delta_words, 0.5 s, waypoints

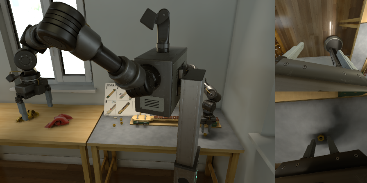R 490 847 1269, -1 100 0, 100 1 7, 38. L -403 360 706, 0 100 0, 39 0 92, 110. Base. Camera 1692, -1 38 93, 100 2 0

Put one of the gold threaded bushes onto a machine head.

R down 22 cw 1 L left 1 down 1 B500500500
